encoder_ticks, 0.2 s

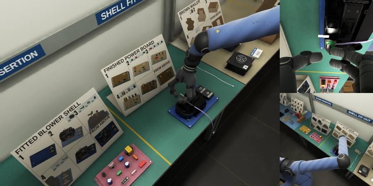R joints -22 119 -3 104 -40 32 -36, 645 -616 896, 12 32 -94, -93 37 1, 16, tips 0 -20 158, 15 18 160, -15 18 160. Torso joints 608. Base. Camera 493 68 1804, 31 -55 -78, -91 -41 -7
1793,3397,2011,3236,1594,2407,1637,16,0,-20,158,15,18,160,-15,18,160,608,0,0,2048

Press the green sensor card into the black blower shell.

1785,3393,2013,3235,1598,2400,1640,16,0,-20,158,15,18,160,-15,18,160,608,0,0,2048
